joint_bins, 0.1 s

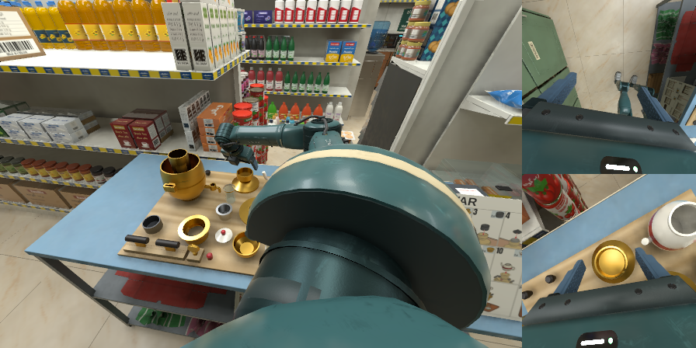R joints 49 74 -60 78 -129 80 96, 431 -640 921, 2 -51 -86, -100 -4 0, 90. L joints -35 126 35 95 118 -83 24, 452 369 1133, 0 0 -100, 0 -100 0, 110. Torso joints 448. Base. Head -63 38. Camera 69 -77 1389, 36 -70 -62, -89 -46 0

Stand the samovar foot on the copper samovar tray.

127 126 127 126 127 127 127 209 128 128 128 128 128 128 128 255 128 128 128 128 128 128
